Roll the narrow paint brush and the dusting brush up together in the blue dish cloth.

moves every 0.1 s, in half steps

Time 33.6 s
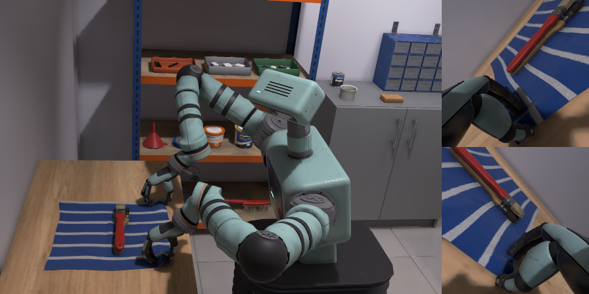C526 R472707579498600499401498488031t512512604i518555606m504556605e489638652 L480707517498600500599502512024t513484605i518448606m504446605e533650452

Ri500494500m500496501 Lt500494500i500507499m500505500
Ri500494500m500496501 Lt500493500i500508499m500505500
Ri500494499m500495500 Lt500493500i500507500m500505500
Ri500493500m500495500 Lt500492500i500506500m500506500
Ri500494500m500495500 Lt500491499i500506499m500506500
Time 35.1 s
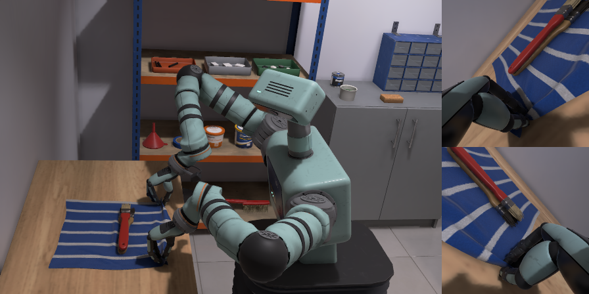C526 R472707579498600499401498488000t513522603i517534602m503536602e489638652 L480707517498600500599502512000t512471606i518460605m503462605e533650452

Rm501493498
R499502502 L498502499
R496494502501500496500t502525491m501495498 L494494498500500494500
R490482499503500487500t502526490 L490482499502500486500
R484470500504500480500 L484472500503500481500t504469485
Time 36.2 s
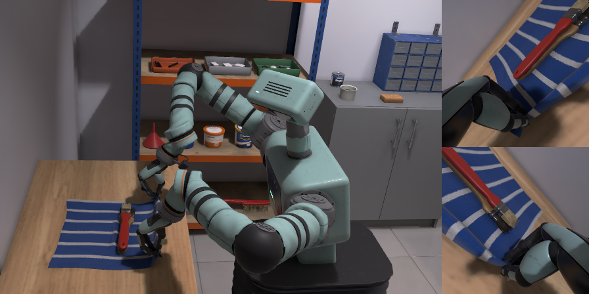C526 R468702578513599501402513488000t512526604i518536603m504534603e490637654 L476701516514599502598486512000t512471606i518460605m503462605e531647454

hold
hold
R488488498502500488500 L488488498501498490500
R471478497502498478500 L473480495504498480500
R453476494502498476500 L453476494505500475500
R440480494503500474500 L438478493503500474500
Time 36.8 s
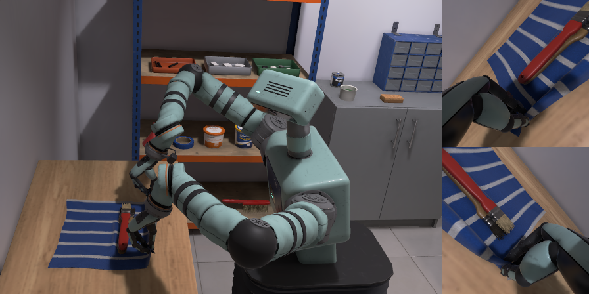C526 R463698578526597503404526488000t512526604i518536603m504534603e489637652 L471698515526596504596474512000t512471606i518460605m503462605e527646457

R437486491503500474500 L435484493503500474500
R440492491503500474500 L440492494503500474500
R445502493505500475500 L447502492502500476500
R450510495504500477500 L450512492504500477500
R460516495501500480500 L460518495504500480500
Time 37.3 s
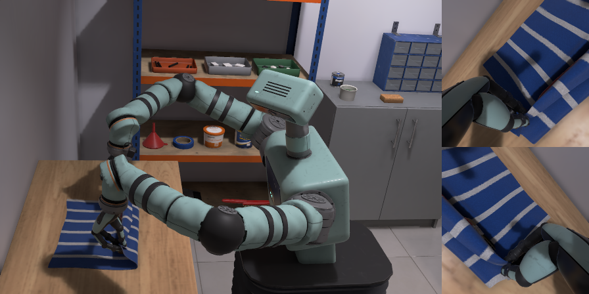C526 R446698575550586506414550489000t512526604i518536603m504534603e485642639 L454697513550586507586449511000t512471606i518460605m503462605e513648468

R469520497501500483500 L470520496501500483500
R480520499502500486500 L478518498502500486500
R487516500502500488500t503524491 L487516500502498488500
R493508499502500494500t502519494i498492496m500501499 L494508500500500494500t503477490i498511495m501504497
R497500500t501509498i500506500m500511501 L497498500t501491496i500497499m500493499
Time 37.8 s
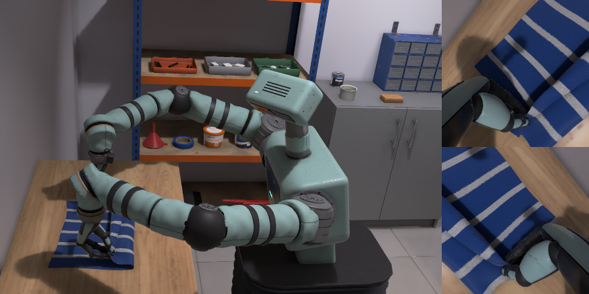C526 R440702575561579508422562490000t512526604i518537604m504535603e482647630 L448702513561579508578438510000t513471606i519460605m503461605e506652476

Rt500501501i500514503m500517503 Lt500502499i500489501m500491499
Rt500498501i499516501m500515501 Lt500505499i498486501m501488500
Ri499514500m500511501 Lt500507500i498488500m501489500
Ri499506500m500504500 Lt500504500i499495500m500494501
Ri500501500 Li499499500
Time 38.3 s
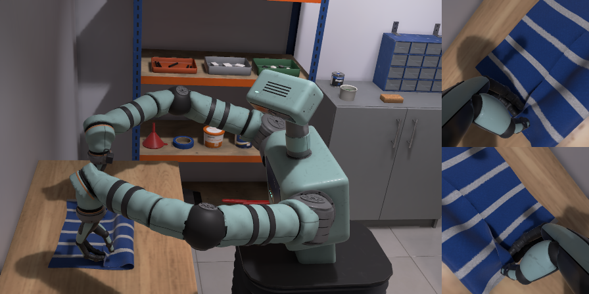C526 R440702575561579508422561490015t512526604i517554605m504553605e482647630 L448702513561579508578439510015t512474604i518446605m504447605e506652476

Li500501500
hold
Li500501500
R502494501t500495500i500504500m500504500 L502496501t500505500i500495500m500495500
R496490502t500490500i500510500m500510500 L496490499t500511500i500490500m500489500
R487482500499500507500t500486500i500514500m500514500 L486480498499500507500t500514500i500487500m500487500
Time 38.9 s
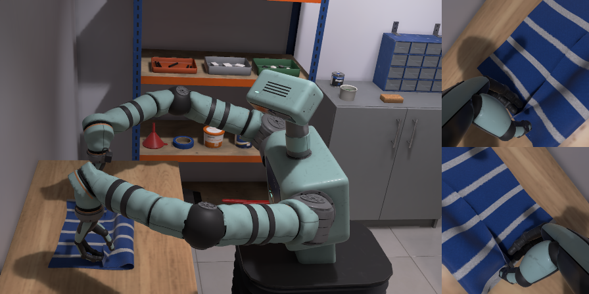C526 R439701575560580508421561490026t512520605i518559605m504559605e482647629 L447701512560579508579439510028t513481604i518441605m503440605e506652477

R473470498496500523500 L470468498496500523500t500510500i500490500
R463462498495500537500t500494500 L459462497495498537500
R456468497492500543500 L453468497492500543500
R452482499492500543500 L449482499494500545500
R448496500494500545500 L444496498494500545500
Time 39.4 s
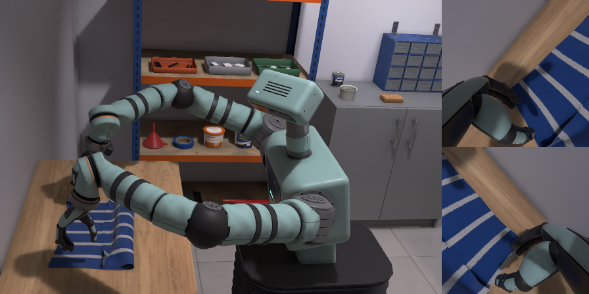C526 R425695574528596503405528488043t512512605i518567605m504567605e483644633 L433695512528596504595471512042t512488604i518433605m503433605e507651475

R450506500495500543500 L446506499494500542500
R457512501495500537500 L453514500495500537500
R467514501494500532500 L466516500496500533500
R480512502495500525500 L477512502497500526500
R490508502497500516500 L487508503497500516500
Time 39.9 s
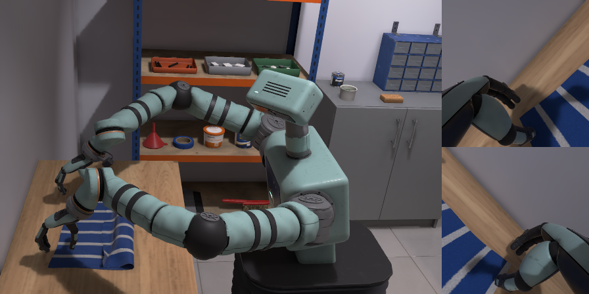C526 R414699574499600500401499487043t512512605i518567605m504567605e483646637 L421699511499600500599501513043t513488604i518433605m503433605e507656473

R496504502 L496504502
hold
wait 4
R504496501
L504496501
hold
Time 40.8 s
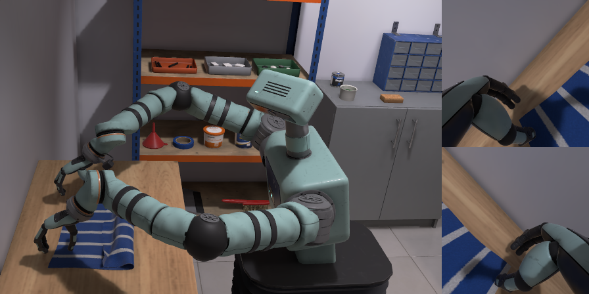C526 R414700573497600500401497487043t512512605i518567605m504567605e483647638 L420700511498600500599502513043t513488604i518433605m503433605e507656473

hold
R503520503 L502520501
R503540503 L502540501
R502536501 L502538501
R502522501 L502522501
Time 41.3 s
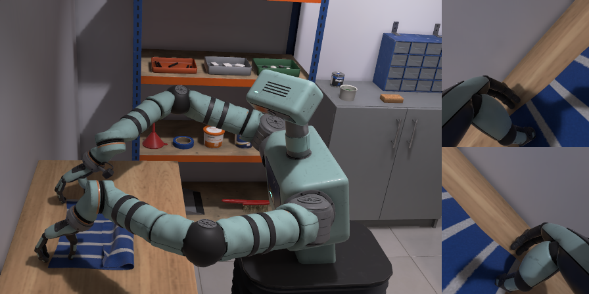C526 R414707574497600500401497487043t512511605i518567605m504567605e482650638 L420707511498600500599502513043t512488604i518433605m503433605e507660472

R503508500 L504508501
Rt501504500i500497500m500497500 Lt500497500i500503500m500503500
R502504501t501505500i500495500m500495500 Lt500495501i500505500m500505500
Rt501505500m500495500 Li500505500m500505500
Ri500495500m500495500 Li500505500m500505500
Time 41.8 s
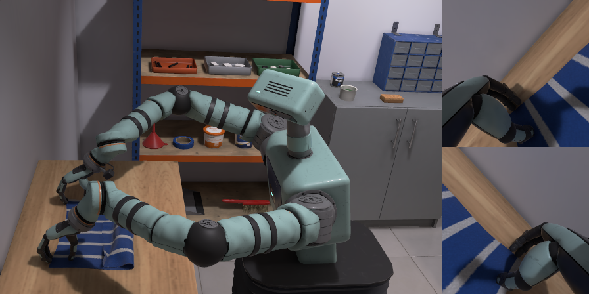C526 R415707574497600499401497487036t512514605i518563605m504563605e481650637 L421707512498600500599502513035t512485605i518438605m503438605e507660472

Rt501505500i500495500m500495500 Lt501495500i500505500m500505500
Rm500495500 Lt501494500i500505500m500505500
Rt500505500i500496500m500495500 Li500505500m500505500
Rt500505500i500496500m500495500 Lt500493500i500505500m500505500
Rt500505500i500496500m500495500 Li500505500m500506500
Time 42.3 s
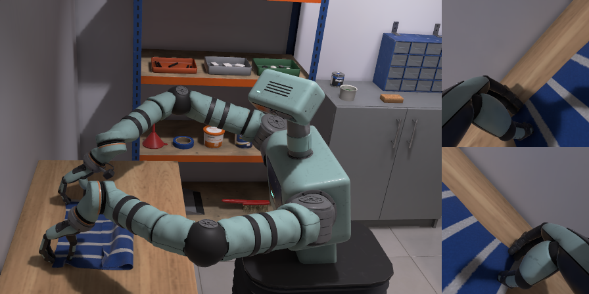C526 R415707574497600499401497487026t512517605i518556605m504555605e481650637 L421707512498600500599502513024t512482605i518445605m503445606e507660472

Rt501506500i500495500m500495500 Lt500493499i500505500m500506500
Rt501506500i500495500m500495500 L498504499t501492499i500505500m500506500
Rt501506500i500495500m500495500 Li500505500m500506500
Rt500507500i500495500m500495500 Li500505500m500506500
Rt500507500i500495500m500495500 Lt500495500i500506500m500506500
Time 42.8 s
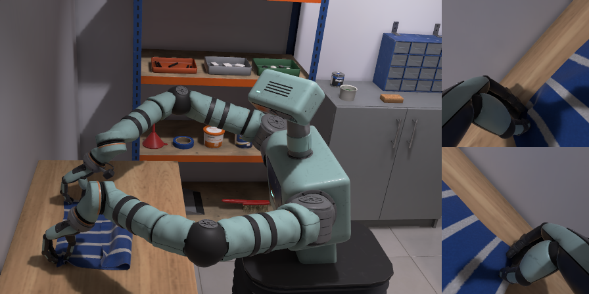C526 R415707574497600499401497487014t512522605i518549605m504548605e481650637 L421707511498600500599502513010t513476605i518452606m503454606e507660472

Rt500507500i500495500m500495500 Lt500495500i500506500m500506499
Rt500508499i500495500m500495500 Lt500495500i500506499m500507499
Rt500508499i500495500m500494500 Lt500494500i500507499
Rt500508499i500494499m500494499 Lt500494500m500504500
Ri500494499 Lt500498500i500504499
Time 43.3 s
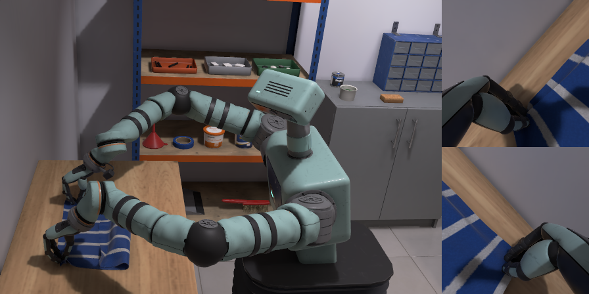C526 R414707574497600499401497487000t512530605i518542605m504540605e481650637 L421707512498600500599502513000t512472605i518459605m503460606e507660472

Rt500506500i500495499m500497500 Lt501488496i499505498m501505498
Rt500506500 Lt502477491i498512494m501508495
Rt500507500 Lt503470486i498516492m502511494
Rt501509499
Rt501510496i499496498m500497498
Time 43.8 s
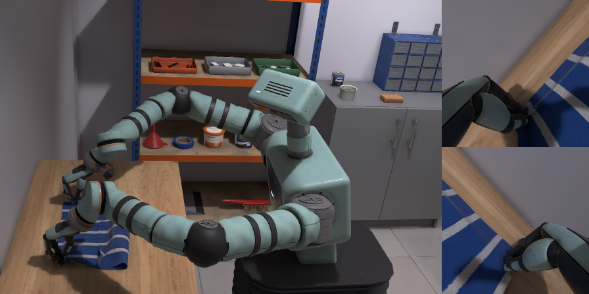C526 R414707573497600499401497487000t512533606i518541605m503539606e481650637 L421707512498600500599502513000t513469605i517461604m503462606e507660472

Rt502522492i498488495m501494496 Li498516491
Rt504530486i497482491m501491494
Rt504530485i497481489m501491494 Lm502509494
Ri497481490m500491495
R500500500 L501500498
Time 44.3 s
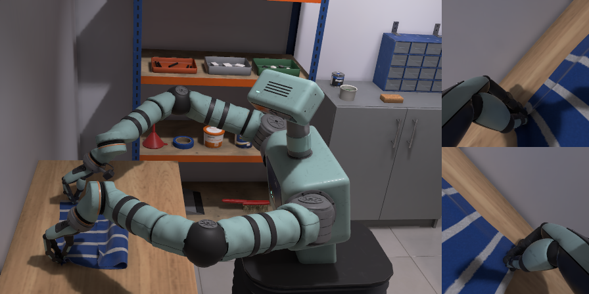C526 R414707573497600499401497487000t511539604i518538604m503537605e481650637 L420707512498600500599502513000t513468604i517463604m503462606e507660472

R503490503i497484491 L503490500499500502500e502490501
R506476502500500503500i497484491 L506476500500500503500
R514460502499500504500 L514462502500500503500
R523454504499500504500 L523454504499500504500
R525460505499500504500 L523458504499500504500t505479489i498513493
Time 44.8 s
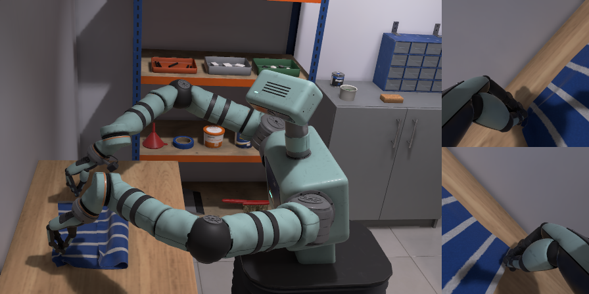C526 R417699574494600499401494487000t511539604i518538604m503537605e483646640 L423699512495600500599505513000t511463603i517463603m503464604e509656470

R520468504499500504500t502498500i500503501m500504500 L520468504499500504500
R512484502 L512484502i498512493m501503496
Lt503489496i499505497m501499498
Rt501506498i499495498m500500499 L502498501
Rt501508498i499494498 Lt504482491i498511494m500504497
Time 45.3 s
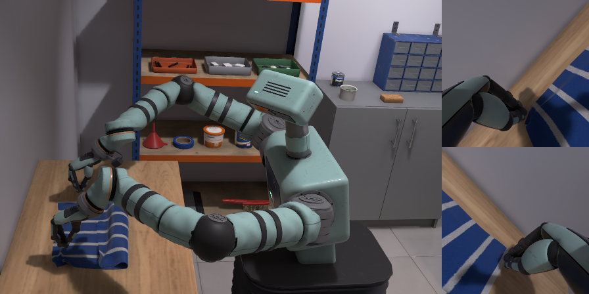C526 R419697574493600499401493487000t512537604i518542605m503540604e484643641 L425697512493600499599507513000t511462603i518460605m504461604e511654469

R503496503t501503499i500498499m500501500 Lt502490495i500508497m499502499
Rt501501499m500501501 Lt501499499i500502499m499499501
Rt501499500i500499500m500501501 Lt501504501i500498501m500497502
Ri500501500
Rt500501499 Lt500503500m500498501
Rt500501499
